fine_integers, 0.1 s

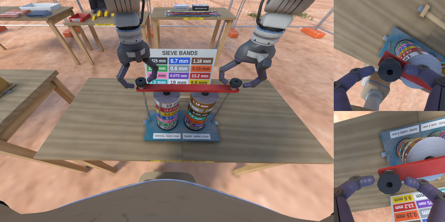R 419 -240 277, 0 0 -100, 25 97 0, 50, tips 0 -33 131, 0 33 132. L 418 100 277, -2 0 -100, 53 -85 -1, 50, tips 0 33 132, 0 -33 132. Base. Camera 98 1 548, 59 1 -80, 2 -100 0
41871,-23961,27736,-3997,-31151,-70,5009,0,-3345,13110,0,3324,13181,41787,10040,27741,-30105,-8655,252,4975,0,3320,13159,0,-3316,13220,0,0,0

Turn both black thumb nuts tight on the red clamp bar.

41871,-24025,27719,2773,-31270,-63,4992,0,-3353,13108,0,3380,13181,41787,9982,27682,-27364,-15288,282,4968,0,3313,13161,0,-3304,13230,-8,3,1
